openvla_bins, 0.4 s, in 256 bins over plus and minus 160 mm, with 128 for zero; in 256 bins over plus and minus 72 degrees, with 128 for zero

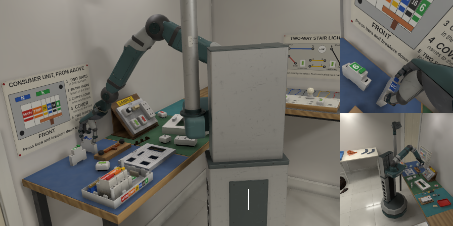R -367 117 1414, -2 99 17, -88 -9 46, 33, tips 15 13 125, 15 79 125, 7 43 74. Base. Camera 586, -6 -95 -31

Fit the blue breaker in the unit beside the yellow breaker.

128 128 128 128 128 128 61 128 135 127 128 121 127 128 128 128 128 128 128
